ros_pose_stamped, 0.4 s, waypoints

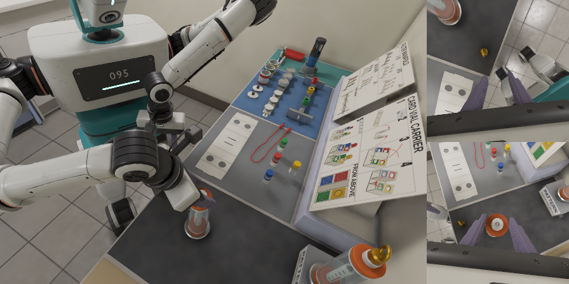R 493 64 1027, 0 50 -87, 100 0 0, 56. L 261 62 927, 0 0 -100, -53 -85 0, 50. Base. Camera 712 -101 1514, -53 42 -74, 54 84 10
right_pose: {position: {x: 0.4928, y: 0.0642, z: 1.0267}, orientation: {x: -0.684, y: -0.681, z: -0.183, w: 0.184}}
right_gripper: {position: 0.0560}
left_pose: {position: {x: 0.2610, y: 0.0623, z: 0.9271}, orientation: {x: 0.962, y: -0.274, z: 0.001, w: 0.002}}
left_gripper: {position: 0.0497}
base: {forward: 0.0000, left: 0.0000, turn_left: 0.000}

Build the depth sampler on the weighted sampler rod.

right_pose: {position: {x: 0.4921, y: 0.0567, z: 1.0278}, orientation: {x: -0.695, y: -0.671, z: -0.185, w: 0.180}}
right_gripper: {position: 0.0559}
left_pose: {position: {x: 0.2691, y: 0.0618, z: 0.9231}, orientation: {x: 0.962, y: -0.274, z: 0.001, w: 0.002}}
base: {forward: -0.0002, left: 0.0000, turn_left: 0.000}
